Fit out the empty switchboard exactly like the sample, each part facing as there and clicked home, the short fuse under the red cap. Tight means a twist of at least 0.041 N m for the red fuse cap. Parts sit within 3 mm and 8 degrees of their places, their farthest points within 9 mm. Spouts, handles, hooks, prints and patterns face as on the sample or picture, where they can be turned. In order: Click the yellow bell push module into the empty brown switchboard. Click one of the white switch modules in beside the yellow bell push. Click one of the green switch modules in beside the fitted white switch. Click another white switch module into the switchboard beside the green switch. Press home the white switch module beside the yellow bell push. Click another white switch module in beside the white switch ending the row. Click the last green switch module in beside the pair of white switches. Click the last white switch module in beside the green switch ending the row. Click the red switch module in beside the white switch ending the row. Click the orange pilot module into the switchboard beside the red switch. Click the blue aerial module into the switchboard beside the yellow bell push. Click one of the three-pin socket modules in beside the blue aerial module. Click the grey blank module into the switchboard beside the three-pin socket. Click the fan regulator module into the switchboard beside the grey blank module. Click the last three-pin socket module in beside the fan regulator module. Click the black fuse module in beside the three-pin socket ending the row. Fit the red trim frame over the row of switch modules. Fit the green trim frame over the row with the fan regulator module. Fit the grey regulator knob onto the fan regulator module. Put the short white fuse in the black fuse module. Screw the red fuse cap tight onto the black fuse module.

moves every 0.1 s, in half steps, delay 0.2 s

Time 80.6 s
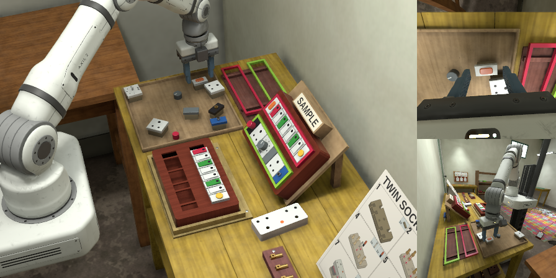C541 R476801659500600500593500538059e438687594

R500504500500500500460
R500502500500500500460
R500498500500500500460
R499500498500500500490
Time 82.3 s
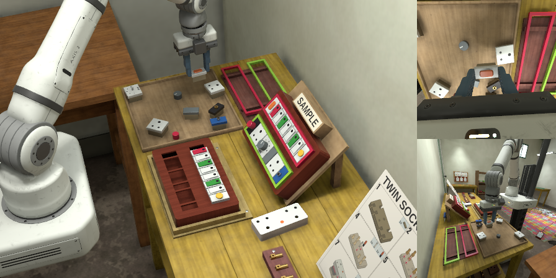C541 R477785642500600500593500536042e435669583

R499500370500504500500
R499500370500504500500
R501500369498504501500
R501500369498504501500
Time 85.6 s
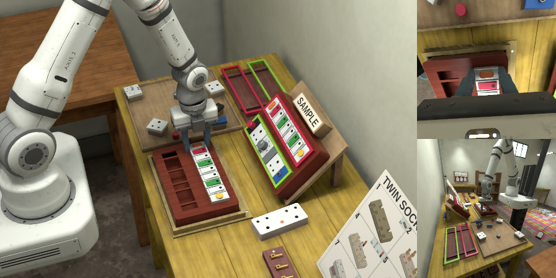C541 R476798581500600500596500529042e444655557

R500496500500500500500
R500496500
R500488500
R500476500
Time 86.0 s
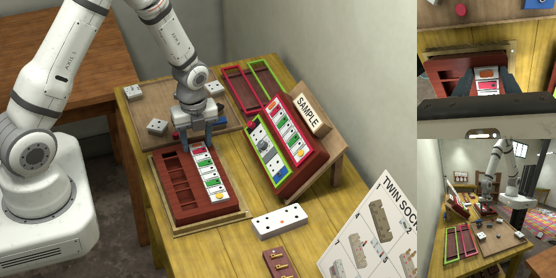C541 R476798581500600500596500529050e443655556

R501464504
R507462515500502500509
R519474546500504500500
R533490580500506500500
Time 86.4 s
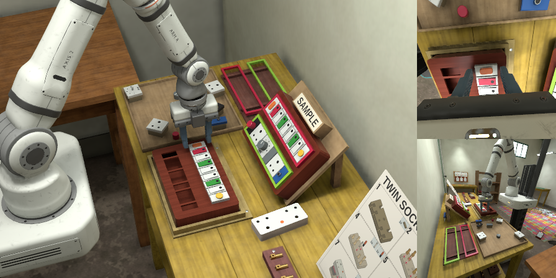C541 R476793582500600500596500529050e441652555

R544502608500506500500
R549506617500508500500
R545518605500508500500
R534532586502506499500
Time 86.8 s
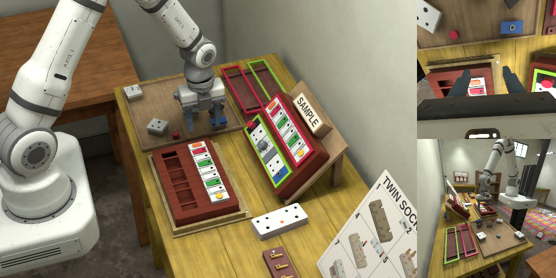C541 R482790595500600500597500526059e441655560

R521534550502504499500
R509522522
R503510503
hold
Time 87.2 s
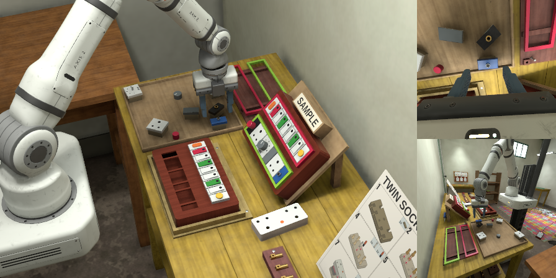C541 R490796613500600500598501522059e446665570

hold
hold
R499510498500498500500
R499522498500496500500
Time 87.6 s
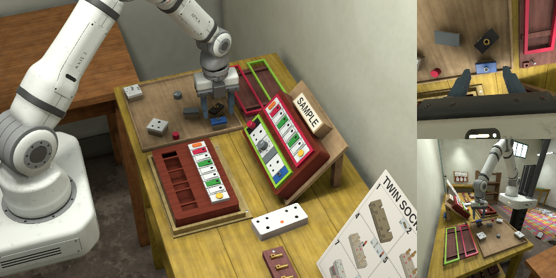C541 R490797613500600500598500521059e446667571

R499528498
R499522498
R499514498
R500510500500500500460
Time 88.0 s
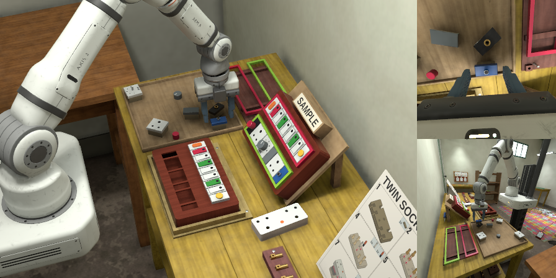C541 R490801613500600500597500523059e448668572

R501504502500500500460
R500500500500500500460
R500498500500500500460
R500500500500500500460
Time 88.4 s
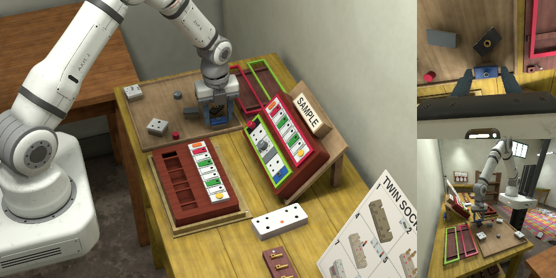C541 R490803613500600500597500523048e448670573

R500500500500500500490
R500498500500500500490
R500486500500500500490
R500470500
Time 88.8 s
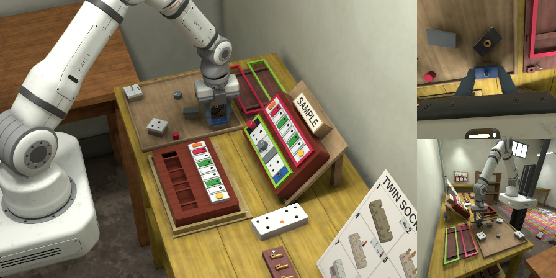C541 R490803613500600500597500523042e448670573

R497440499
R496418495
R494420477
R490444451500498500500
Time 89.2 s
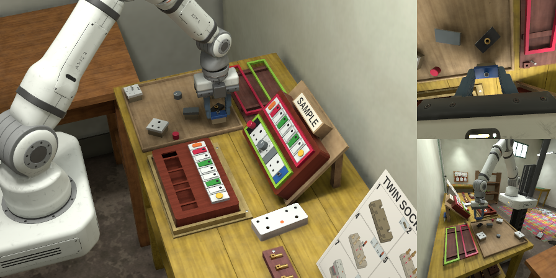C541 R490795613500600500597500523042e446666571

R485472415
R479490385500498500500
R475498365500498500500
R473500361498496501500
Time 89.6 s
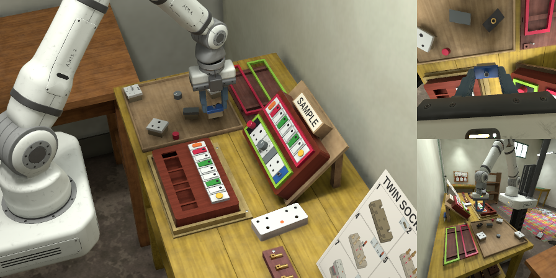C541 R487785601500600500597500524042e441656562

R473500361498496501500
R473502361
R473502359498498501500
R473500359498496501500
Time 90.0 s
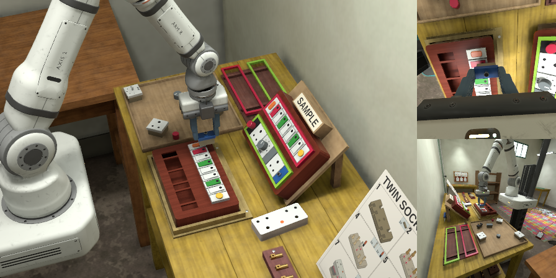C541 R482785574500600501597500526042e438648548

R473500361
R475502365497496499500
R478512383
R482520407
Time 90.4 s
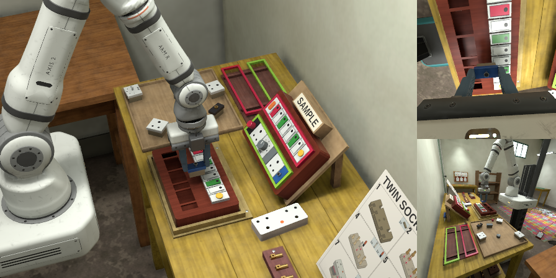C541 R476785546499600501596500528042e436643534

R490520444
R498516475
R501510496500498500500
hold
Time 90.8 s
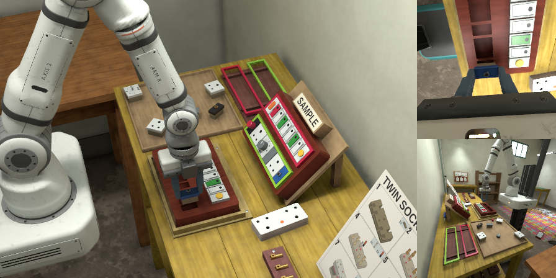C541 R473788530500600500596500529042e437642525

hold
R500498500
hold
hold
R497508499
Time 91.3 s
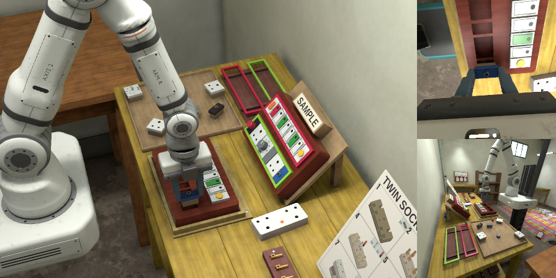C541 R473789530500600500595500530042e438643525

R496514499500502500500
R498518501
R500516500
R500518500
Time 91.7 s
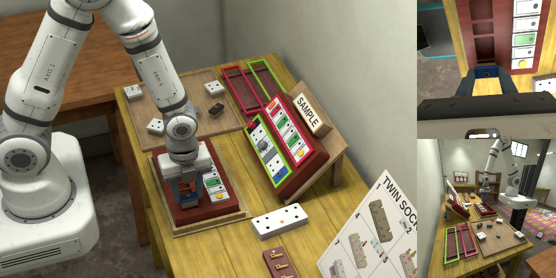C541 R472791530500600500596500529042e440644525

R500522500
R500530500
R500534500
R500524500
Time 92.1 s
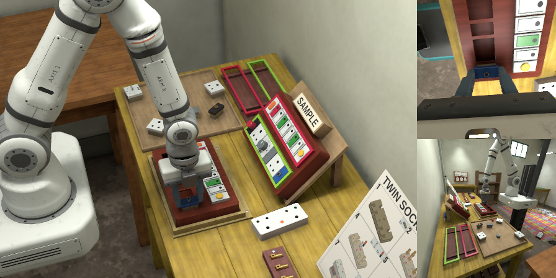C541 R473795530500600500596500529042e444646525

hold
hold
R500522500
R500532500
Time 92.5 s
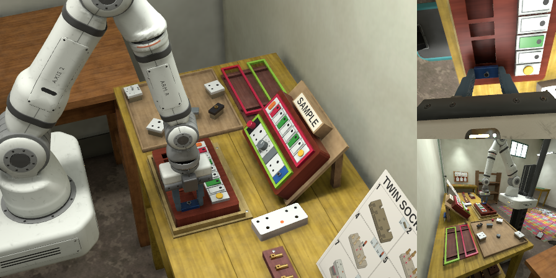C541 R472797530500600500596500529042e447648526

R500536500
R500530500
R500514500
R500500500500500500510
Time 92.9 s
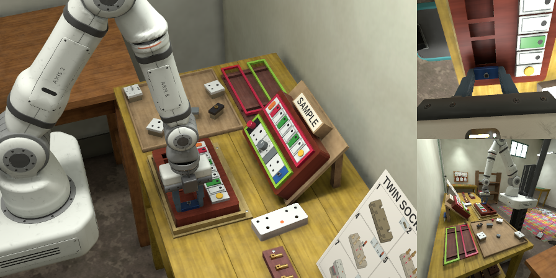C541 R472798530500600500596500529043e448649526

R500496500500500500508
hold
hold
R500496500
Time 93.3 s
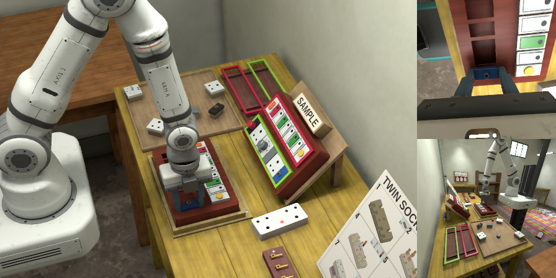C541 R472798530500600500596500529049e447649526

R500486500
R500476500
R500466506
R502466518500500500509
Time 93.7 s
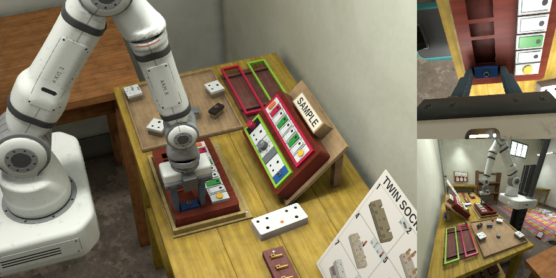C541 R473796530500600500596500529050e446648526

R505476553500498500500
R510490589500496500500
R513498622501494502500
R515500636501494502500
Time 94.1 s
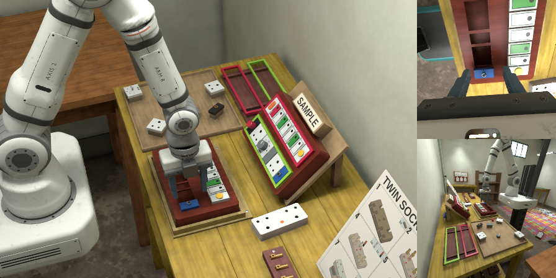C541 R473790536500600500596500530059e440644527

R515500642500494500500
R514500645502494499500
R515500647502494499500
R516500646503494501500
